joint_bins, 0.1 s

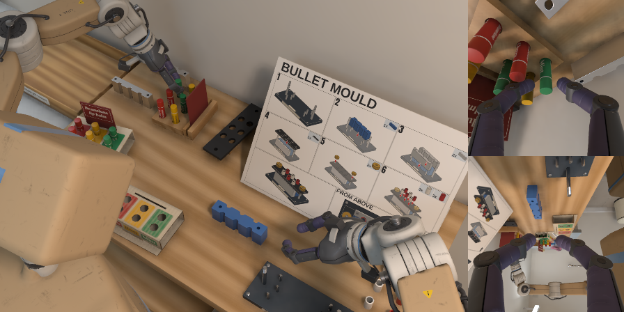R joints 124 51 -119 110 -32 40 -13, 380 -141 175, -6 74 -67, -100 -7 0, 24, tips 0 -21 146, 0 20 147. L joints 107 44 -110 61 -62 19 -8, 569 399 68, 36 -21 -91, 51 86 0, 28, tips 0 22 146, 0 -22 146. Torso joints 468. Base. Camera -34 -427 1009, 44 46 -77, 70 -71 -3

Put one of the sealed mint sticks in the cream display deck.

128 128 128 128 128 128 128 49 128 128 128 128 128 128 128 128 128 128 128 128 128 34 128 128 128 128 128 128 128 128 128 128
